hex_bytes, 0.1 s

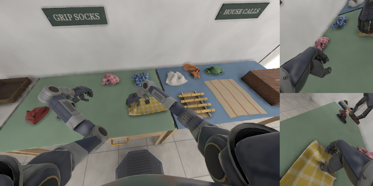R -49 667 386, 1 100 0, -99 1 -16, 48, tips 15 15 124, 21 79 125, 4 79 125, -12 79 122, -28 81 109. L -363 549 383, 3 100 8, -36 9 -93, 21, tips 15 -29 124, 21 -65 125, 4 -65 125, -13 -65 122, -27 -67 109. Base. Camera 1492, 0 79 61, 100 0 0

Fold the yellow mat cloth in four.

8028197FF8008008007DC800800800800800800800800800800800800800800800800800800800800800C7D800800800800800800800800800800800800800800800800800800
